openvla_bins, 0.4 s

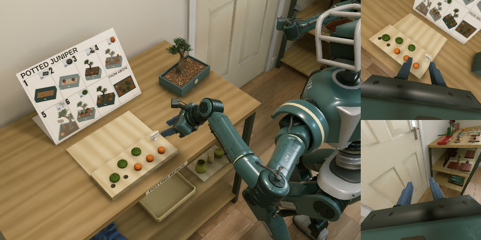R 509 -483 1800, 15 -50 85, 99 8 -13, 42. L -44 28 1298, -66 30 69, 35 -69 63, 44. Base. Camera 1957, 0 -67 -74

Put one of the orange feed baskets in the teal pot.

128 128 128 128 128 128 97 125 156 160 127 124 120 101 128 128 128
